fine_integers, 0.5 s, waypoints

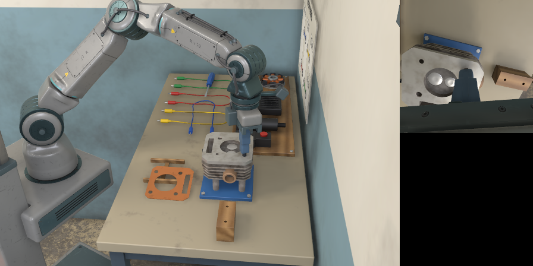R 226 -547 982, 0 -1 -100, -71 -71 1, 0. Base. Camera -614 -989 1619, 70 48 -53, 55 -84 -3
22608,-54739,98180,28975,-11977,-6,0,0,0,0

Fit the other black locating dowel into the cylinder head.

24703,-51157,103368,28804,-10958,1232,1621,-2,0,0
